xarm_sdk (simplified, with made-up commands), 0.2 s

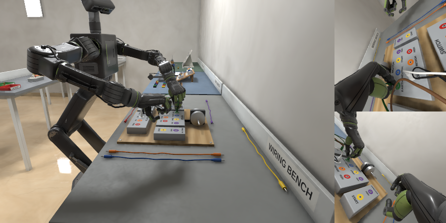R 458 -504 122, 43 23 -87, 77 41 49, 14, tips 17 26 106, 17 68 108, 7 43 74, -10 40 66, -21 39 60. L 502 -202 70, 14 3 -99, -50 87 -4, 1, tips 16 -37 124, 23 -51 125, 7 -55 126, -10 -43 56, -22 -42 51. Base. Camera 521 -1252 407, -6 94 -33, 100 7 0
right.set_servo_cartesian([458.3, -504.0, 122.4, 150.9, 0.0, 118.3])
right.set_gripper_position(126)
right.move_thumb(17.0, 26.3, 106.3)
right.move_index(17.5, 68.0, 108.0)
right.move_middle(6.5, 43.2, 74.3)
right.move_ring(-9.8, 40.2, 66.2)
right.move_little(-21.4, 38.8, 59.8)
left.set_servo_cartesian([502.0, -201.8, 69.7, -177.5, 8.1, -149.8])
left.set_gripper_position(6)
left.move_thumb(15.7, -37.2, 124.4)
left.move_index(23.4, -50.8, 125.2)
left.move_middle(6.9, -55.2, 126.5)
left.move_ring(-10.4, -43.3, 56.1)
left.move_little(-21.9, -41.8, 51.0)
base.move(0.0, 0.0, 0.0)

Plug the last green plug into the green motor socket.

right.set_servo_cartesian([458.7, -504.2, 122.0, 150.9, -0.1, 118.3])
right.set_gripper_position(128)
right.move_thumb(17.2, 25.9, 106.0)
right.move_index(17.0, 68.5, 107.8)
right.move_middle(6.5, 43.3, 74.0)
right.move_ring(-9.8, 40.3, 65.8)
right.move_little(-21.3, 38.8, 59.9)
left.set_servo_cartesian([501.0, -199.8, 58.2, -178.2, 8.0, -149.9])
left.set_gripper_position(0)
left.move_thumb(16.7, -56.4, 117.3)
left.move_index(21.2, -43.1, 122.1)
left.move_middle(5.7, -43.3, 120.3)
left.move_ring(-10.6, -43.6, 56.0)
left.move_little(-21.3, -41.0, 51.7)
base.move(0.0, -0.1, 0.0)
